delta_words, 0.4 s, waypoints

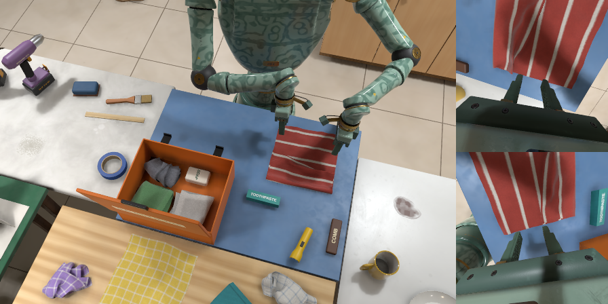R 178 1262 787, 4 97 -25, -24 -24 -94, 43. L 363 1271 704, -13 98 -17, 25 19 95, 38. Base. Camera 1368, -2 88 48, 100 2 0

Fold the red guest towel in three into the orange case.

R left 1 tipaway 0 L left 16 down 36 near 67 tipaway 8 tipright 5 close 2 B500500500
